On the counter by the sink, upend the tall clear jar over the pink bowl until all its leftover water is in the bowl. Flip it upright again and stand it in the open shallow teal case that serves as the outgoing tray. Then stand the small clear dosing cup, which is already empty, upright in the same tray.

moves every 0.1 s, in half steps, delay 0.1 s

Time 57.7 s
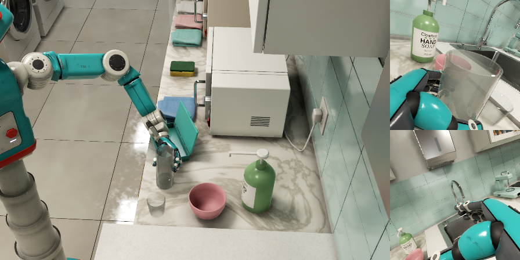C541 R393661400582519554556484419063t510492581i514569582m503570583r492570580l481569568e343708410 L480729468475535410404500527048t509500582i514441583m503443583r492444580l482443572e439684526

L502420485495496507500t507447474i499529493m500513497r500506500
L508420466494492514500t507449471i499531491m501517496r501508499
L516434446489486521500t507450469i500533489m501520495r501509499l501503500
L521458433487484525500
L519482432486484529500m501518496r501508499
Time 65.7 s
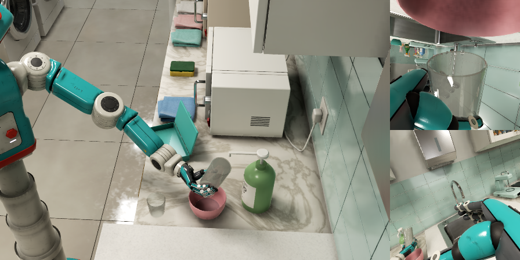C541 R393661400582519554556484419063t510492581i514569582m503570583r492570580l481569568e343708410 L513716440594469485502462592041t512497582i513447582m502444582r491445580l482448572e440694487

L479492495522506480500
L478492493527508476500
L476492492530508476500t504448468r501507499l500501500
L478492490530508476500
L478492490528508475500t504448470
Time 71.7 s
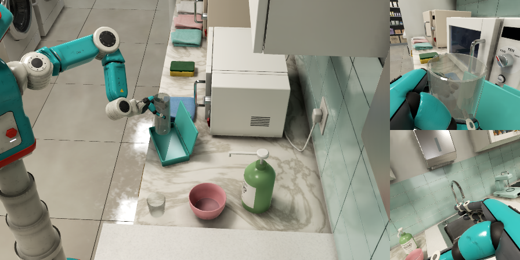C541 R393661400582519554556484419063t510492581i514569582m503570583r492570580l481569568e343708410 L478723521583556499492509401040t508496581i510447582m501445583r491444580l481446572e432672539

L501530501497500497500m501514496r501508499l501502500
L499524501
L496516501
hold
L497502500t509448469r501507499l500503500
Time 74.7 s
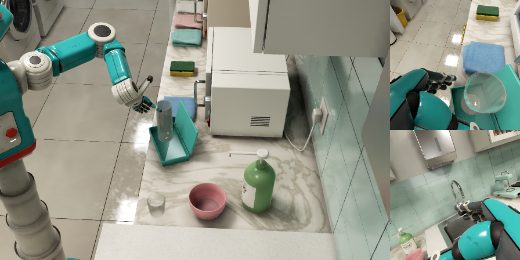C541 R393661400582519554556484419063t510492581i514569582m503570583r492570580l481569568e343708410 L469716516571570511553458426063t510508581i514432583m502430583r492430580l482431568e431670540

L502498493473472508500
L503498492474472507500
L503498489474470507500
L502498487473470506500
L502498487473472506500
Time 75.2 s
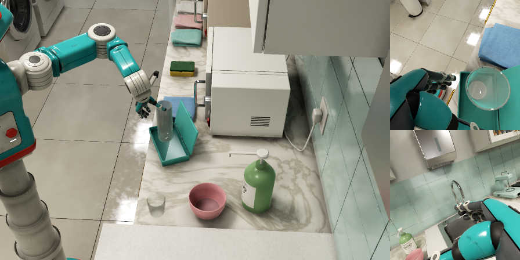C541 R393661400582519554556484419063t510492581i514569582m503570583r492570580l481569568e343708410 L471717513563577510572447455063t510508581i514432583m502430583r492430580l482431568e431670539

L502498485474472507500
L501500483474472507500
L501500480473472506500
L501500477473472506500
L500500473473472508500
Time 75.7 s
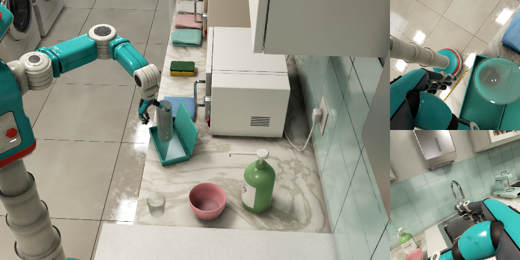C541 R393661400582519554556484419063t510492581i514569582m503570583r492570580l481569568e343708410 L472717509556583506583445489063t510508581i514432583m502430583r492430580l482431568e432671539

L500502470473472508500
L501502465473472506500
L501502459473470506500
L499504450474470507500
L496506442474472507500
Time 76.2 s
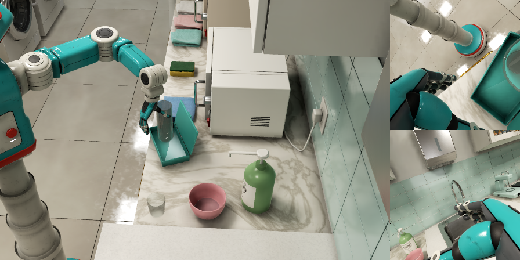C541 R393661400582519554556484419063t510492581i514569582m503570583r492570580l481569568e343708410 L473718499549587499584453525063t510508581i514432583m502430583r492430580l482431568e434671537

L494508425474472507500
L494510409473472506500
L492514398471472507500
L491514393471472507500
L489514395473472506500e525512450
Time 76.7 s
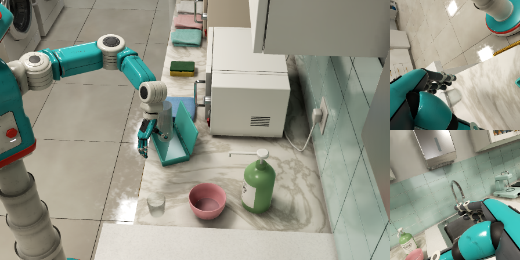C541 R393661400582519554556484419063t510492581i514569582m503570583r492570580l481569568e343708410 L472722473545589488575470559063t510508581i514432583m502430583r492430580l482431568e440675527

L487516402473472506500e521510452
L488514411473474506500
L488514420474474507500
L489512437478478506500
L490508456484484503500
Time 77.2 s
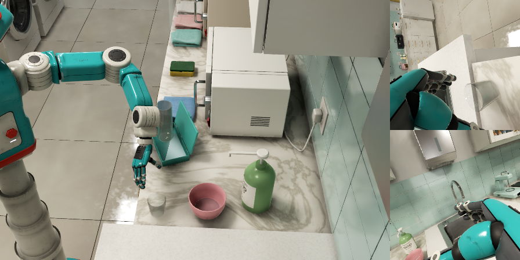C541 R393661400582519554556484419063t510492581i514569582m503570583r492570580l481569568e343708410 L469725451543588480561489579063t510508581i514432583m502430583r492430580l482431568e444677518

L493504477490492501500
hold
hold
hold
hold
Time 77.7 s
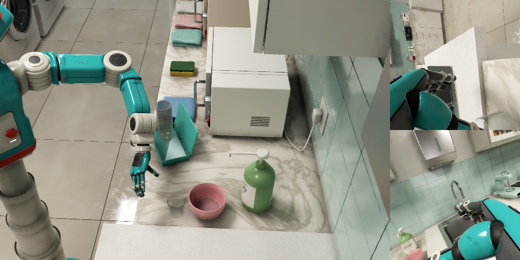C541 R393661400582519554556484419063t510492581i514569582m503570583r492570580l481569568e343708410 L469726447543587477556494582063t510508581i514432583m502430583r492430580l482431568e444679515

L513494496501490499500
L533490492503480497500
L549490489504472499500
L555492486504470499500
L552494486501474499500
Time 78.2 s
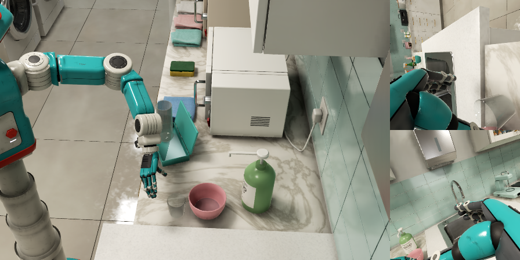C541 R393661400582519554556484419063t510492581i514569582m503570583r492570580l481569568e343708410 L477725445547587486543492590063t510508581i514432583m502430583r492430580l482431568e445679511

L540496488501480499500
L522498494501488499500
hold
hold
hold
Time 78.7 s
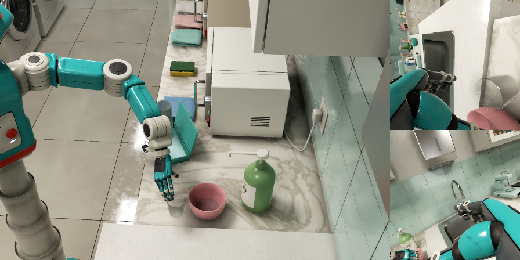C541 R393661400582519554556484419063t510492581i514569582m503570583r492570580l481569568e343708410 L485725443549587493532490594063t510508581i514432583m502430583r492430580l482431568e446679505

hold
L504520499
L512544495499500499500
L513556496
L510556496
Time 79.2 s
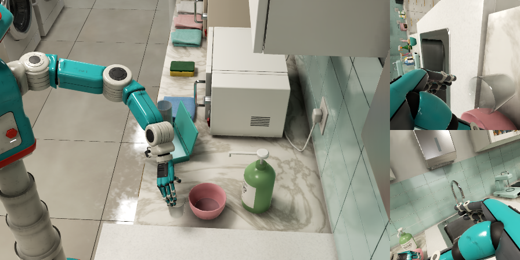C541 R393661400582519554556484419063t510492581i514569582m503570583r492570580l481569568e343708410 L488733442549587492532491594063t510508581i514432583m502430583r492430580l482431568e445684500

L504546499
L500532500
L496516501
hold
hold
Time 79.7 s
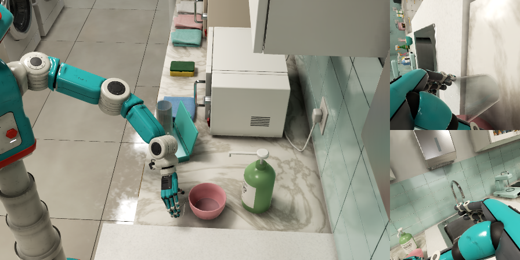C541 R393661400582519554556484419063t510492581i514569582m503570583r492570580l481569568e343708410 L489741442549587492532491594063t510508581i514432583m502430583r492430580l482431568e443689496

hold
hold
hold
L494496503
hold
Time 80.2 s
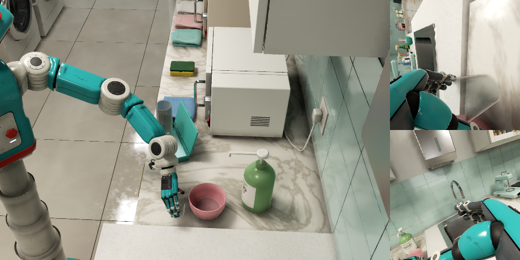C541 R393661400582519554556484419063t510492581i514569582m503570583r492570580l481569568e343708410 L489741442549587492532491594063t510508581i514432583m502430583r492430580l482431568e443689496

hold
hold
Lt500492501i500503500m500505500r500505500l500504502
Li500503500
Lt500493501m500505500r500505500
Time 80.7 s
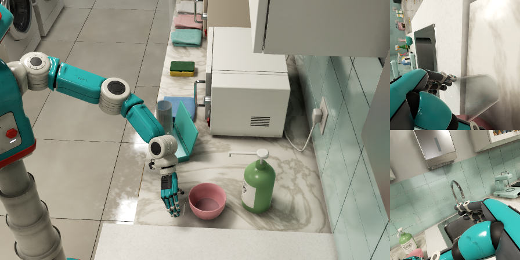C541 R393661400582519554556484419063t510492581i514569582m503570583r492570580l481569568e343708410 L489740442549587492532491594061t510504582i514435583m502432583r492432580l482433569e444689496

Lt500495500i500501499m500505500r500505500
Lt500495500i500500499m500505500r500505500l500502501
Lt500501500i500496499m500505500r500505500l500512503
Li500494499m500505500r500505500
L496494504m500505500r500505500
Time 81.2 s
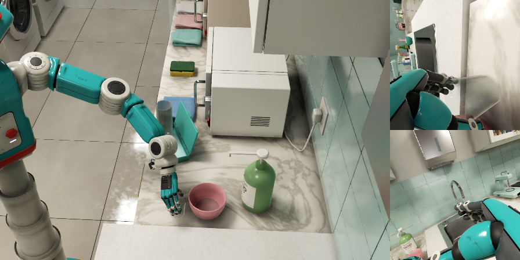C541 R393661400582519554556484419063t510492581i514569582m503570583r492570580l481569568e343708410 L489740442549587492532491594051t510500582i514437584m502440583r492440580l482442572e444689496

L497474508500498500500m500505500r500505500l500505500
L498452518500494500500m500505500r500505500l500504500
L500444548499484499500m500505500r500505500l500504500e512454556
L503448575499472499500t500499500i500501500m500501500r500499500l500500501e506452575
L502464595499464501500t500489501i500505502m500501500l500493500
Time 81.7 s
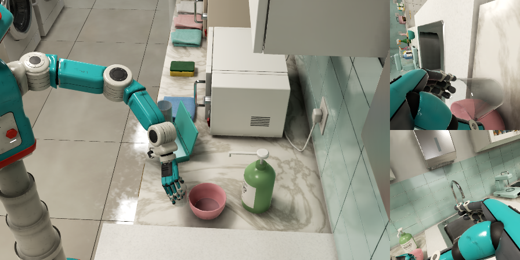C541 R393661400582519554556484419063t510492581i514569582m503570583r492570580l481569568e343708410 L490731449550586496524491597053t510502582i514432583m502446583r492447580l482450572e445683504

L503482602499462501500t500479500i500510502m500503499
L498492603501460501500t501476499i500512502m500506499
L493496603500460500500t500481498m501511497
L483500601500460500500t500483498m501513497
L477502601500460500500
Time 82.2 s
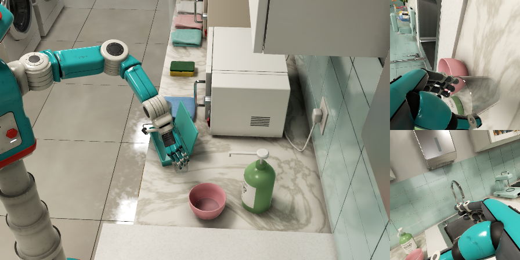C541 R393661400582519554556484419063t510492581i514569582m503570583r492570580l481569568e343708410 L490728476548587513489492599045t511495583i514439584m502443583r492444580l482443572e441676525

L473506596500462500500
L472510586500466500500t500482498
L478514565500472500500
L485516543500482500500
L490512522501490501500
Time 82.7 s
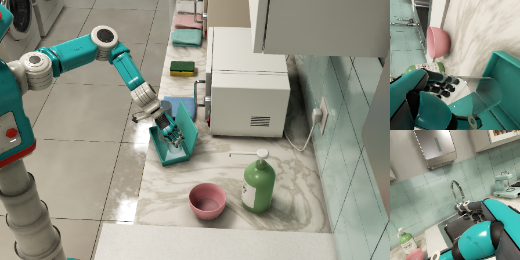C541 R393661400582519554556484419063t510492581i514569582m503570583r492570580l481569568e343708410 L484731499542587527459492591044t511496583i514440584m502443583r492444580l482443572e431672540

hold
hold
hold
hold
hold
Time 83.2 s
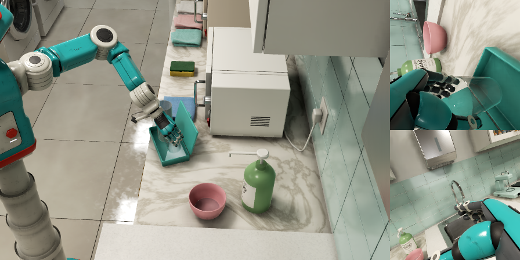C541 R393661400582519554556484419063t510492581i514569582m503570583r492570580l481569568e343708410 L484732500541587528457491590044t511496583i514440584m502443583r492444580l482443572e431672540

L499500499
hold
L497500500
hold
hold
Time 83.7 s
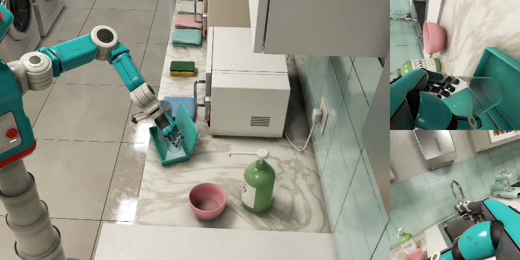C541 R393661400582519554556484419063t510492581i514569582m503570583r492570580l481569568e343708410 L484732500541587528458491590044t511496583i514440584m502443583r492444580l482443572e431673540

L496498501496496504500t499482498m501511498
L496498498491490508500
L496498498491488511500
L496502498491488514500
L496512501491490511500
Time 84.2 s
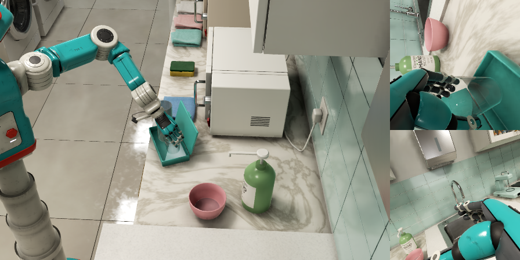C541 R393661400582519554556484419063t510492581i514569582m503570583r492570580l481569568e343708410 L483732500533591526452493588045t510496583i514440584m503443583r492444580l482443572e431672540

L496520501494494508500
L497522500
L497520500
L496512501
hold
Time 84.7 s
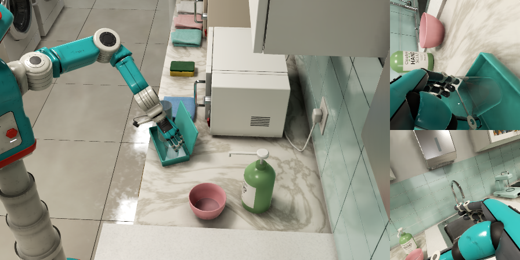C541 R393661400582519554556484419063t510492581i514569582m503570583r492570580l481569568e343708410 L483738500528593523449493586044t510496583i514440584m503443583r492444580l482443572e433674538

hold
L497500500
Lt501486499i499504500m500509499
L497498500t500495500i500501500m500503500
Lt500501500i500499500m500499500r500499500l500499500
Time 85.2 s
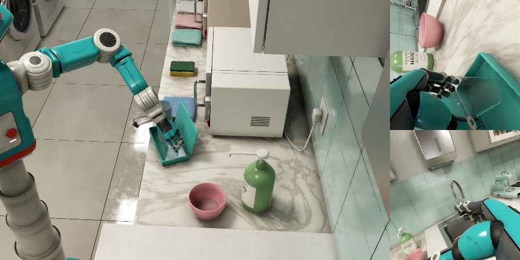C541 R393661400582519554556484419063t510492581i514569582m503570583r492570580l481569568e343708410 L483738500528593523449493586045t509496582i514440584m502443583r492444580l482443572e433674538

Lt500503500i500497500m500497500r500496500l500497499
Lt500505500i500498500m500495500r500494500l500495499
Lt500507500i500496499m500490500r500490500l500491496
L494494500i500495499r500491500l500493497
L489474497m500495500l500495498
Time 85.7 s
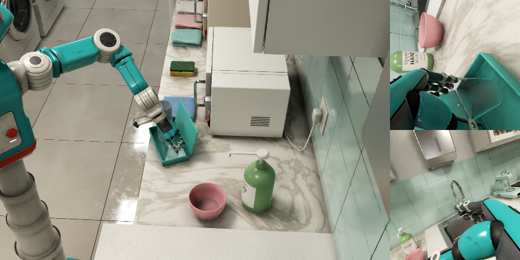C541 R393661400582519554556484419063t510492581i514569582m503570583r492570580l481569568e343708410 L483738500528593523449493586058t509503582i514436584m502435583r492436580l482436570e433674538

L482450492i500498500
L472428487t501501500
L464412481
L462406478i500499500e477496523
L460410479e479498516
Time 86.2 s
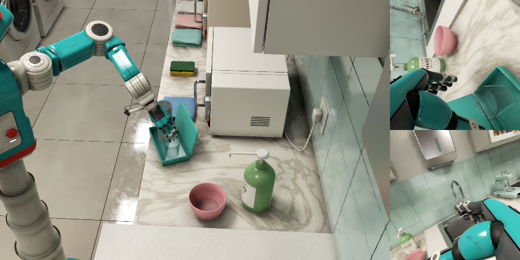C541 R393661400582519554556484419063t510492581i514569582m503570583r492570580l481569568e343708410 L477721496528593524449493586062t510506582i514434583m502432583r492432580l482433568e428670543

L466426482
L472444487
L485468492
hold
L497498500
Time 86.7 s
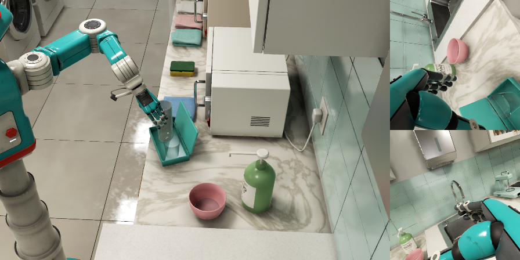C541 R393661400582519554556484419063t510492581i514569582m503570583r492570580l481569568e343708410 L471707493528593524449493586063t510506582i514433583m502432583r492432580l482433568e424670545

hold
hold
hold
hold
hold
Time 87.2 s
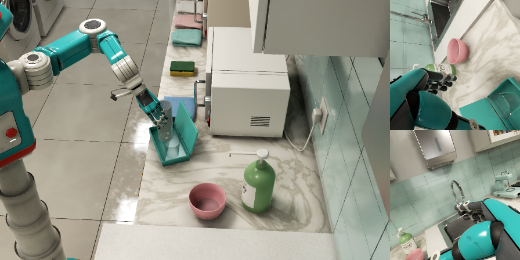C541 R393661400582519554556484419063t510492581i514569582m503570583r492570580l481569568e343708410 L471707493528593523449493586063t510506582i514433583m502432583r492432580l482433568e424670545

hold
hold
hold
hold
hold
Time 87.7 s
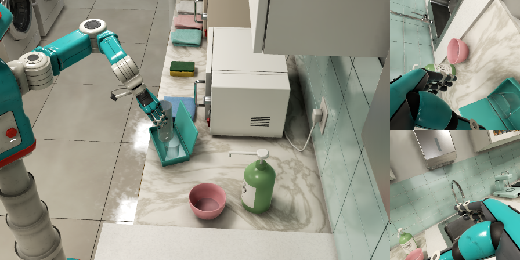C541 R393661400582519554556484419063t510492581i514569582m503570583r492570580l481569568e343708410 L471707493528593523449493586063t510506582i514433583m502432583r492432580l482433568e424670545

hold
hold
hold
hold
hold
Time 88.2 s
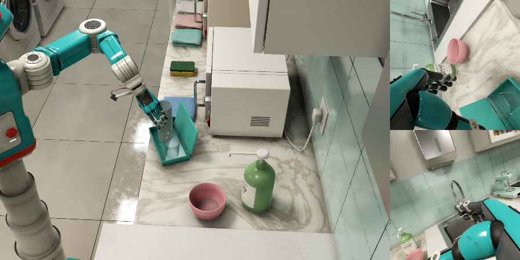C541 R393661400582519554556484419063t510492581i514569582m503570583r492570580l481569568e343708410 L471707493528593523449493586063t510506582i514433583m502432583r492432580l482433568e424670545

done
